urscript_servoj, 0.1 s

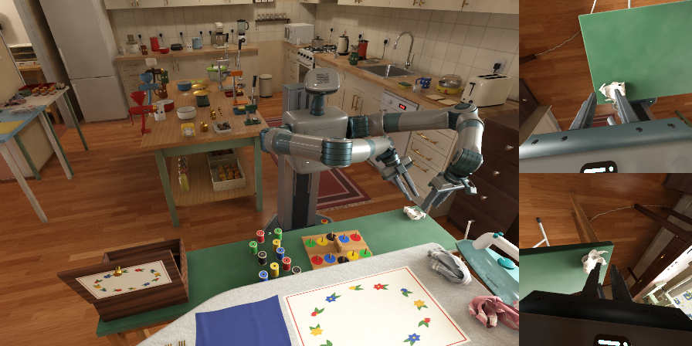R joints 107 -11 -97 111 -119 73 -42, 472 276 872, 51 38 -77, -1 90 44, 24. L joints 115 46 -114 98 118 -91 47, 553 295 875, -25 -2 -97, -1 -100 2, 43. Torso joints 523. Base. Camera 1242 -607 1633, -82 21 -54, 27 96 -3
servoj([1.8700, -0.1937, -1.6980, 1.9365, -2.0820, 1.2809, -0.7374]) # right
rq_move(208) # right
servoj([2.0156, 0.7955, -1.9962, 1.7173, 2.0593, -1.5944, 0.8163]) # left
rq_move(169) # left
set_torso([0.523])
set_base([0.000, 0.000, 0.0000])

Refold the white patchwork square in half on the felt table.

servoj([1.9150, -0.1631, -1.6492, 1.9810, -2.0281, 1.3060, -0.7400]) # right
servoj([2.0665, 0.7965, -1.9953, 1.6918, 2.0799, -1.6250, 0.7940]) # left
rq_move(155) # left
set_base([0.000, 0.000, -0.0003])
